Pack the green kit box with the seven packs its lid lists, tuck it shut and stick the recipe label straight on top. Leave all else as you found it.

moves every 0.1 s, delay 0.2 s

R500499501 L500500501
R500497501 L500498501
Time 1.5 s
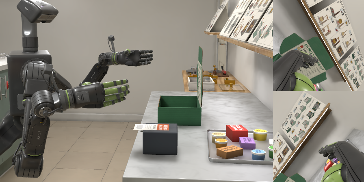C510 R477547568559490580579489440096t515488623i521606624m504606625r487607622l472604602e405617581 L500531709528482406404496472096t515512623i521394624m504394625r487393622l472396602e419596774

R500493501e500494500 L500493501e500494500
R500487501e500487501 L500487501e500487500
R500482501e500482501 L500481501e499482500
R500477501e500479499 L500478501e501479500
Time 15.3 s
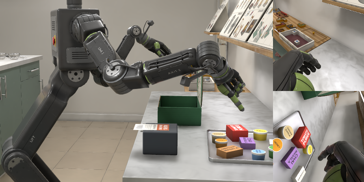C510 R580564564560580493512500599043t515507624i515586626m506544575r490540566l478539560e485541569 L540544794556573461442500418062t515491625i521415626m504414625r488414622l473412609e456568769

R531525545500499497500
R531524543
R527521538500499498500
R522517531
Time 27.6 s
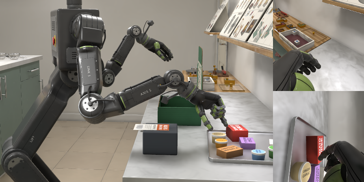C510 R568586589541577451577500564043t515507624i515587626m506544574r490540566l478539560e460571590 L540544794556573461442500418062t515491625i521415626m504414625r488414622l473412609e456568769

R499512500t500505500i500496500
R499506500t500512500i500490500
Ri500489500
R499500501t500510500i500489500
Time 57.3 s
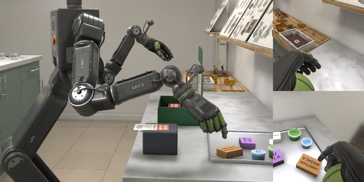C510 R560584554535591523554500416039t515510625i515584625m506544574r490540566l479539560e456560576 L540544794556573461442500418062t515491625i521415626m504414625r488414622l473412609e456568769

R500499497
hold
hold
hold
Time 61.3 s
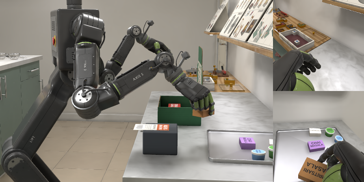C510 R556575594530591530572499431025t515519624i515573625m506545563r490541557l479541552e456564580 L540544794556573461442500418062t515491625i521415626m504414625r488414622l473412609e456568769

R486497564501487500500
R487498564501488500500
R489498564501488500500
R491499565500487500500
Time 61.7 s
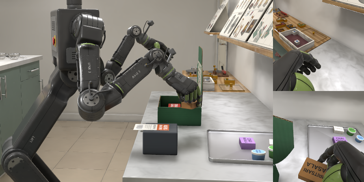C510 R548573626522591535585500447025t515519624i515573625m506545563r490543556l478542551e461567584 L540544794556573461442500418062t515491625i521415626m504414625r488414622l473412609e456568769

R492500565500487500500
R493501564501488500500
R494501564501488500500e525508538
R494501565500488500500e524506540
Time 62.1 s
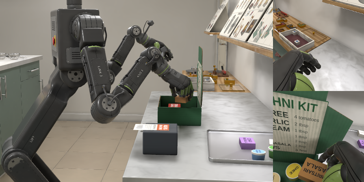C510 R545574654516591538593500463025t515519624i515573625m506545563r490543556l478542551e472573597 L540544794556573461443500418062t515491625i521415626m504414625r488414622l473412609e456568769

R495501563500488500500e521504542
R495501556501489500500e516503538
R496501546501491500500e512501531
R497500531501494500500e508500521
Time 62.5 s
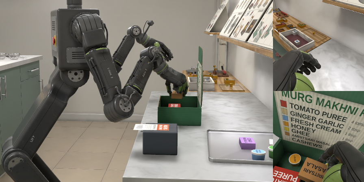C510 R542575683508591540598500480025t515519624i515573625m506545563r490543556l478542551e482576614 L540544794556573461443500418062t515491625i521415626m504414625r488414622l473412609e456568769

R498499518501497500500
R498499507
R499499501500499500500
hold
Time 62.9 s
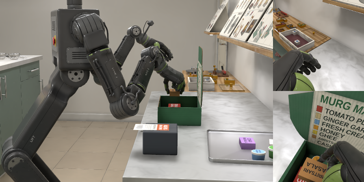C510 R541575698504591542599500489025t515519624i515573625m506545563r490543556l478542551e486576624 L540544794556573461442500418062t515491625i521415626m504414625r488414622l473412609e456568769

hold
hold
hold
R499499498
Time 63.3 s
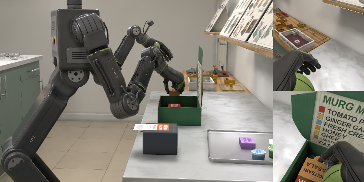C510 R541575698504591542600500490025t515519624i515573625m506545563r490543556l478542551e486576625 L540544794556573461442500418062t515491625i521415626m504414625r488414622l473412609e456568769

R499500497
hold
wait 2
R499506502
R499515504
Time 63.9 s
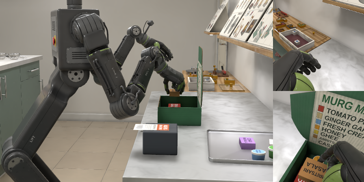C510 R541575698504591542600500490025t515519624i515573625m506545563r490543556l478542551e486576624 L540544794556573461442500418062t515491625i521415626m504414625r488414622l473412609e456568769

R499520503
R499521501
R499516500
R499509499t500512498i502488498
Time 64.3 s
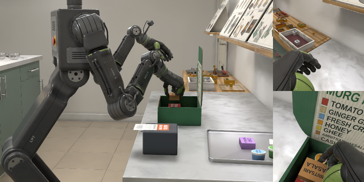C510 R541581699504591541600500490025t515519624i515573625m506545563r490543556l478542551e483577623 L540544794556573461442500418062t515491625i521415626m504414625r488414622l473412609e456568769

R500504499t500504500i501496500
Rt500499500i500501500
Rt500497500i499503500
R499499499t500495500i499505500
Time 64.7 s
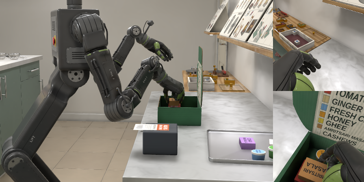C510 R541586699504591542600500490026t515519624i515573625m506545563r490543556l478542551e481578622 L540544794556573461442500418062t515491625i521415626m504414625r488414622l473412609e456568769

Rt500493500i500508500m500499505r500500503l500499504
Rt500496500i500505500m500500506r500499504l500499503
Ri501503500m500500506r500498507l501498506
R499498500t500501500m500500506r500499504l500500503
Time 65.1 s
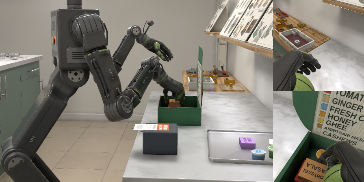C510 R541587699504591542600500490033t515514625i514579626m506545564r490543556l478541551e481578622 L540544794556573461442500418062t515491625i521415626m504414625r488414622l473412609e456568769

R499492500m500499505r500500503l500500503
R499483499m500499504r500500502l500500502
R499472497e513495506
R499465493500501500500t500498500i500501500m500500501r500500502e517493506
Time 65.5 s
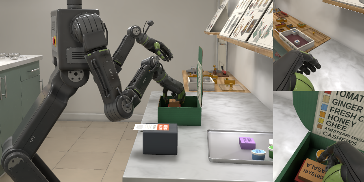C510 R541585700504591541600500490036t515512625i515582626m506544572r490541562l478540557e481578622 L540544794556573461442500418062t515491625i521415626m504414625r488414622l473412609e456568769

R500471483500502500500r500500502l500500501
R500482471500504500500
R499492456500506500500r500499501
R499498444500507500500
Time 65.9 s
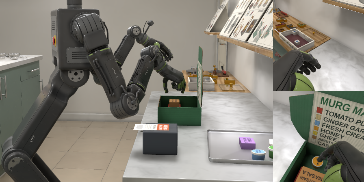C510 R541574698504591542599500489036t515512625i515582626m506544574r490541564l478540558e486576624 L540544794556573461442500418062t515491625i521415626m504414625r488414622l473412609e456568769

R499500438500507500500l501499501
R499501437500508500500e476492450
R501502437500508500500
R504502437499508500500
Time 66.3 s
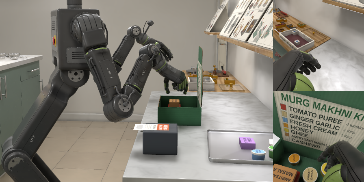C510 R541571674509591541598500479038t515511625i515583626m506544574r490540566l478540559e479575608 L540544794556573461442500418062t515491625i521415626m504414625r488414622l473412609e456568769

R507502438499509500500
R509503439500509500500
R511504439500508500500
R514504439499508499500
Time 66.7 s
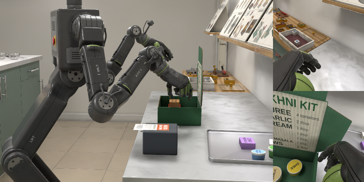C510 R543573646514591539594500467038t515510625i515583626m506544574r490540566l479539560e467569589 L540544794556573461442500418062t515491625i521415626m504414625r488414622l473412609e456568769

R517504440499509499500
R519505441500509500500
R521505442500509500500
R522505442499509499500e500491491
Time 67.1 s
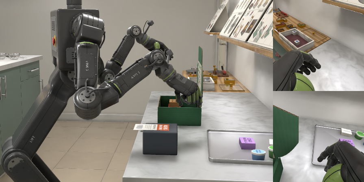C510 R549575620519591537590500455038t515510625i515583626m506544574r490540566l479539560e456564580 L540544794556573461442500418062t515491625i521415626m504414625r488414622l473412609e456568769

R522506442499509499500e504491491
R522505442500509500500e508492492
R522505443500509500500e512492493
R523505443499509499500
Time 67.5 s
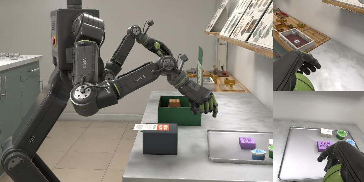C510 R559578594523591535583500444038t515510625i515583626m506544574r490540566l479539560e456560576 L540544794556573461442500418062t515491625i521415626m504414625r488414622l473412609e456568769

R523505443499509499500
R523505443499509500500
R522505443499509500500
R522505445499508499500
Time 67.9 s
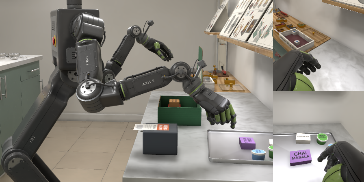C510 R568580571527591532576500435038t515510625i515583626m506544574r490540566l479539560e463556573 L540544794556573461442500418062t515491625i521415626m504414625r488414622l473412609e456568769

R519504452499507499500
R515503460499507500500
R510501473499505500500
R506499485
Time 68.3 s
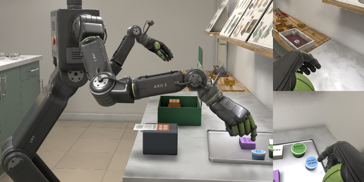C510 R578583544531591528567500426038t515510625i515583626m506544574r490540566l479539560e474550570 L540544794556573461442500418062t515491625i521415626m504414625r488414622l473412609e456568769

R502499495
hold
R499499501500501500500
hold
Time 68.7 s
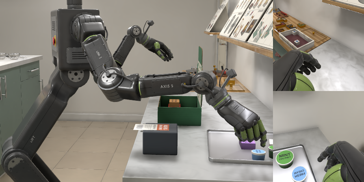C510 R582584535532591527564500423038t515510625i515583626m506544574r490540566l479539560e479547570 L540544794556573461442500418062t515491625i521415626m504414625r488414622l473412609e456568769

hold
hold
hold
R499497502
hold
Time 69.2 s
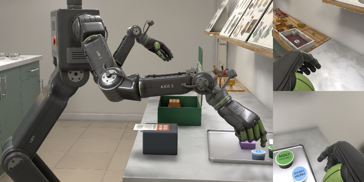C510 R582584536532591526563500423038t515510625i515583626m506544574r490540566l479539560e480547570 L540544794556573461442500418062t515491625i521415626m504414625r488414622l473412609e456568769

R499498502
hold
hold
hold
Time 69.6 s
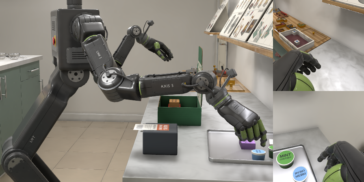C510 R582584536532591526563500423038t515510625i515583626m506544574r490540566l479539560e480547571 L540544794556573461442500418062t515491625i521415626m504414625r488414622l473412609e456568769

R504500506
R510503511
R515508515
R516512516
R510518512
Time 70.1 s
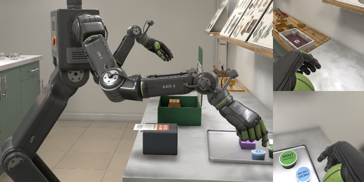C510 R584585538532591527563500423038t515510625i515583626m506544574r490540566l479539560e481548572 L540544794556573461442500418062t515491625i521415626m504414625r488414622l473412609e456568769

R504520505500500499500
R500517502
R498512501t500505500i500495500
R498506500t500511500i500489500
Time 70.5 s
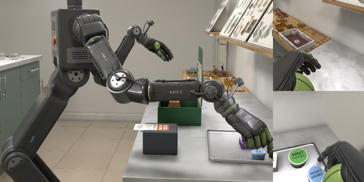C510 R589593543532591527563500423038t515510625i515583626m506544574r490540566l479539560e486550576 L540544794556573461442500418062t515491625i521415626m504414625r488414622l473412609e456568769

Rt500511500i500489500
R499499501t500510500i500487500
R499499501t500510500i500493500
Rt500500499i500496499
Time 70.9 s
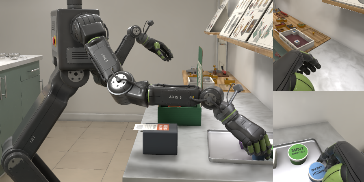C510 R589597543533591527564500423028t515517625i515576626m506544574r490540566l479539560e486551577 L540544794556573461442500418062t515491625i521415626m504414625r488414622l473412609e456568769

Rt501505498i501492497m500500499r500500499l500500499
Rt501511497i502486496m500500497r500500497l500500497
Rt501515497i502486497l501500497
R499493501m500500497r500500497
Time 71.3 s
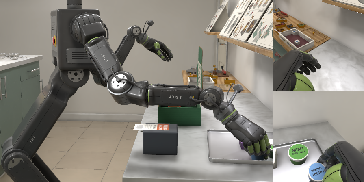C510 R589597543533591527564500423022t515520624i515570626m506544574r490540566l479539560e486551577 L540544794556573461442500418062t515491625i521415626m504414625r488414622l473412609e456568769

R499485501t501515497m500500497r500500497l501501497
R498474501m500500497
R497462503i501486496m500500497r500500497
R494459510500499500500m500500497r500500497l500500498e491490487
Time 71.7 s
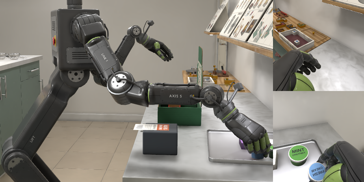C510 R589595543533591527563500423020t515521624i516569626m507544570r490540562l479539556e486551576 L540544794556573461442500418062t515491625i521415626m504414625r488414622l473412609e456568769

R488467521500497500500
R481478534500496500500m500500497r500501497l500500498
R475488547500496500500
R471495556501495501500
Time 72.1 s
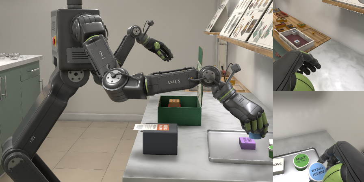C510 R587580547533591527565499424020t515521624i515569625m507544566r491540559l479540553e481548572 L540544794556573461442500418062t515491625i521415626m504414625r488414622l473412609e456568769

R469496559501494501500m500501498r499501499l500501499
R469496560501494500500
R469496560501494500500
R469496559500494500500r500502499l500501499
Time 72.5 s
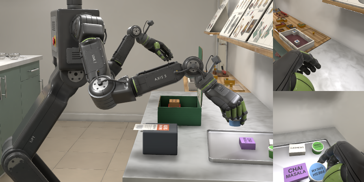C510 R576576570530591529570499428020t515521624i515569625m507544564r490541557l479540552e470555573 L540544794556573461442500418062t515491625i521415626m504414625r488414622l473412609e456568769

R469496559500494501500e486510508
R469496560501494501500e490508508
R469496560501494501500e494509509
R470497561501494500500
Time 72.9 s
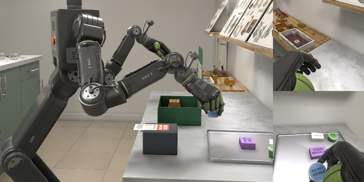C510 R564575592529591530574499433021t515521624i515569625m507545563r490542556l478541551e462561577 L540544794556573461442500418062t515491625i521415626m504414625r488414622l473412609e456568769

R473496562501494500500
R476497563500494501500
R480498563500494501500
R485499564501493500500
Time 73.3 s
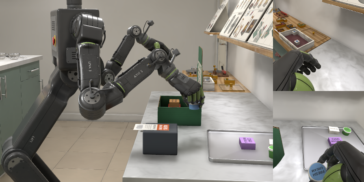C510 R551573621526591534580499440021t515521624i515569625m507545563r490543556l478542551e461566583 L540544794556573461442500418062t515491625i521415626m504414625r488414622l473412609e456568769

R490499565501493500500e528515537
R494500565500494500500e530513542
R498501565500494500500e528512548
R500502561501494500500e523508547
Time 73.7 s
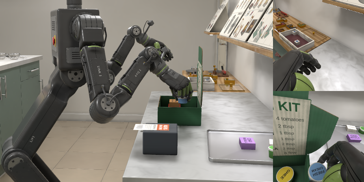C510 R545573646523591536585500447021t515521624i515569625m507545563r490543556l478542551e471573596 L540544794556573461443500418062t515491625i521415626m504414625r488414622l473412609e456568769

R502502553501495500500t500514497e519504541
R503501539500497500500
R502500525500498500500
R501500512
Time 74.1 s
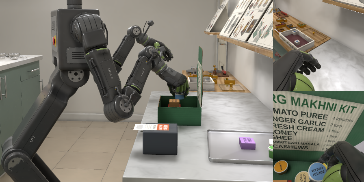C510 R545574676519591537589500455021t515521624i515569625m507545563r490543556l478542551e482576615 L540544794556573461443500418062t515491625i521415626m504414625r488414622l473412609e456568769

R500500504501499500500
R499499500
hold
hold
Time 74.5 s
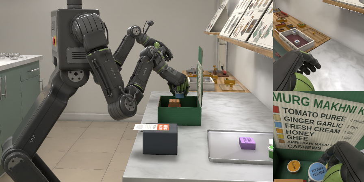C510 R546575683518591537590500457021t515521624i515569625m507545563r490543556l478542551e484576621 L540544794556573461442500418062t515491625i521415626m504414625r488414622l473412609e456568769

hold
hold
R499500497
hold
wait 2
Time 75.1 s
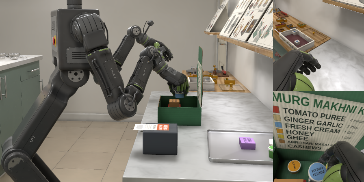C510 R545575683518591538590500457021t515521624i515569625m507545563r490543556l478542551e484577621 L540544794556573461442500418062t515491625i521415626m504414625r488414622l473412609e456568769

R503508496
R506518492
R505525492
R502528495
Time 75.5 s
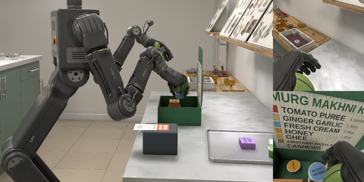C510 R546575683518591538590500457021t515521624i515569625m507545563r490543556l478542551e483577620 L540544794556573461442500418062t515491625i521415626m504414625r488414622l473412609e456568769

R500522498
R500512499t500511498i502489498e496500495
R500505499t500504499i501496499e500499496
R500502499t500499500i500501500
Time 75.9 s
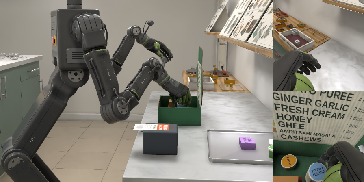C510 R548588680518591538590500457021t515521624i515569625m507545563r490543556l478542551e477578615 L540544794556573461442500418062t515491625i521415626m504414625r488414622l473412609e456568769

R499500500t500497500i499503500
Rt500495500i499505500
Rt500492500i500510500m500499505r500498504l500499504
Rt501495500i501508500m500498507r500499503l500499503
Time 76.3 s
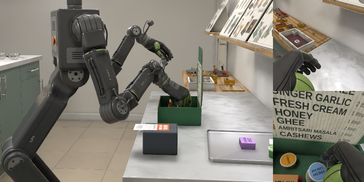C510 R548589680518591538590500457024t514520624i515571625m507545563r490543556l478542551e477578614 L540544794556573461442500418062t515491625i521415626m504414625r488414622l473412609e456568769

Ri501505500m500498508r500498507l501498506
R499498499m500500506r500500504l500499503
R499492499m500501504r500500504
R499483499m500501503r500500502l500500502
